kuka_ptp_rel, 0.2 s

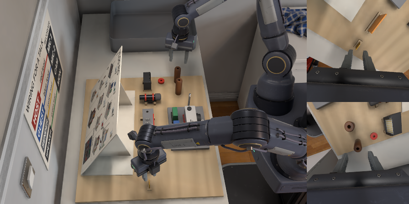R joints 30 21 20 102 -32 58 -69, 429 -342 151, 0 0 -100, 96 -26 0, 52. L joints -3 50 3 74 -25 61 -42, 577 176 97, -1 -1 -100, -87 -50 1, 25. Torso joints 513. Base. Camera 596 826 1263, -3 -64 -77, -100 5 0

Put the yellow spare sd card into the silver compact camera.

L: PTP_REL {A1 0.95, A2 0.82, A3 1.40, A4 0.67, A5 -2.35, A6 -1.24, A7 -7.30}
